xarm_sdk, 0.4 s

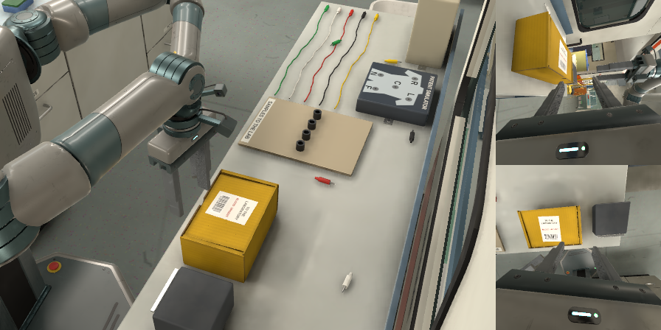R 570 -94 207, 1 0 -100, -34 -94 -1, 70. L 526 62 143, 41 -90 -14, 6 -12 99, 70. Base. Camera 849 -760 956, -18 71 -69, 97 24 0
right.set_servo_cartesian([570.3, -94.3, 206.5, -179.7, -0.3, -19.9])
right.set_gripper_position(463)
left.set_servo_cartesian([526.1, 62.0, 143.3, 97.8, 0.1, 24.7])
left.set_gripper_position(466)
base.move(0.0, 0.0, 0.0)

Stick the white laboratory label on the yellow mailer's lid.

right.set_servo_cartesian([566.2, -112.4, 217.5, -180.1, 0.1, -19.9])
left.set_servo_cartesian([526.5, 62.4, 142.9, 97.9, 0.0, 24.7])
base.move(0.0, 0.1, 0.0)
